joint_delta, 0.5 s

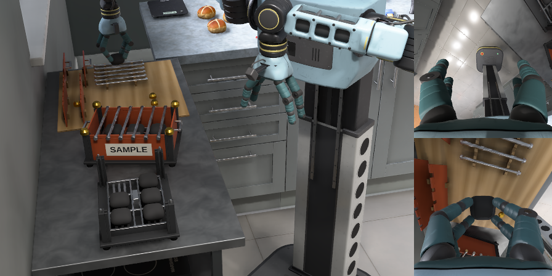R joints 76 123 -84 93 -83 84 -5, 198 -659 161, 0 0 -100, -91 42 0, 31, tips 19 -24 130, 19 23 130, -19 23 130, -19 -24 130. L joints 111 40 -88 111 -69 98 -17, 397 109 296, 0 0 -100, 0 -100 0, 112, tips 19 66 131, 19 -66 131, -19 -66 131, -19 66 131. Torso joints 792. Base. Camera 1413 817 960, -64 -57 -51, -65 76 -4

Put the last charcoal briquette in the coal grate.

R500500501501500500501485t500511497i500481493m500481493r500520493 L500500500500500500499500 B492470654
